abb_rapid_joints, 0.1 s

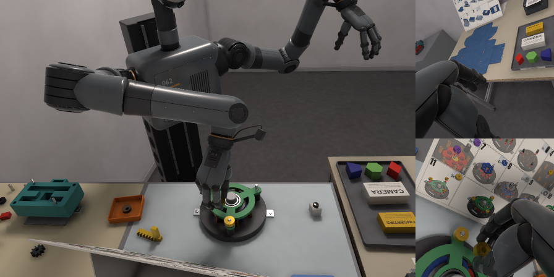R joints 112 57 -103 108 -96 93 -50, 495 -133 109, 0 1 -100, 47 -88 0, 18, tips 16 28 123, 25 63 125, 6 63 124, -14 42 57. L joints -1 64 56 123 80 -113 11, 371 504 280, 0 0 -100, -100 0 0, 96, tips 17 13 122, 29 -106 123, 6 -107 125, -18 -107 121. Torso joints 588. Base. Camera 935 -372 663, -72 37 -58, 53 84 -12
T_ROB_R: MoveAbsJ [111.7,56.7,-103.3,107.5,-95.6,93.3,-49.6], vmax, fine, tool0;
T_ROB_R: g_MoveTo 18.3;
T_ROB_R: Set_thumb [16.5,28.0,123.1];
T_ROB_R: Set_index [24.9,62.9,124.6];
T_ROB_R: Set_middle [5.6,62.8,124.3];
T_ROB_R: Set_ring [-13.5,42.5,57.1];
T_ROB_L: MoveAbsJ [-1.0,63.6,56.1,123.2,80.2,-113.2,11.2], vmax, fine, tool0;
T_ROB_L: g_MoveTo 96.0;
T_ROB_L: Set_thumb [16.9,12.6,122.0];
T_ROB_L: Set_index [29.1,-106.0,123.5];
T_ROB_L: Set_middle [5.6,-106.9,124.6];
T_ROB_L: Set_ring [-18.0,-107.0,121.0];
Set_torso [588.4];
Set_base [0.0,0.0,0.0];

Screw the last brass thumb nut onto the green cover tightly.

T_ROB_R: MoveAbsJ [112.4,57.7,-101.1,113.7,-102.9,83.5,-65.0], vmax, fine, tool0;
T_ROB_R: g_MoveTo 3.4;
T_ROB_R: Set_thumb [17.5,36.0,121.1];
T_ROB_R: Set_index [24.9,57.9,122.6];
T_ROB_R: Set_middle [5.6,58.8,122.3];
T_ROB_R: Set_ring [-13.3,42.3,57.2];
T_ROB_L: MoveAbsJ [-1.1,63.5,56.0,123.3,80.1,-113.2,11.2], vmax, fine, tool0;
Set_base [-0.2,0.0,0.0];
